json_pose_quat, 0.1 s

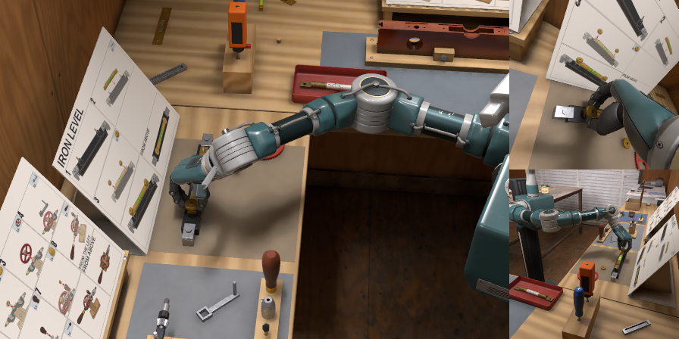R 686 134 61, 0 0 -100, 100 -4 0, 23, tips 13 27 124, 24 64 125, 6 65 126, -11 42 56, -22 42 51. Base. Camera 29 1102 1426, 31 -60 -74, -89 -45 -1
{"arm": {"position": [0.686, 0.134, 0.061], "rotation": [0.001, 0.720, 0.694, 0.000], "gripper": 0.023, "thumb": [0.013, 0.027, 0.124], "index": [0.024, 0.064, 0.125], "middle": [0.006, 0.065, 0.126], "ring": [-0.011, 0.042, 0.056], "little": [-0.022, 0.042, 0.051]}, "base": [0.000, 0.000, 0.000]}

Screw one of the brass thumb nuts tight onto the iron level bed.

{"arm": {"position": [0.686, 0.133, 0.061], "rotation": [0.001, 0.535, 0.845, 0.001], "gripper": 0.026, "thumb": [0.013, 0.025, 0.124], "index": [0.024, 0.067, 0.125], "middle": [0.007, 0.066, 0.125], "ring": [-0.011, 0.043, 0.056]}}
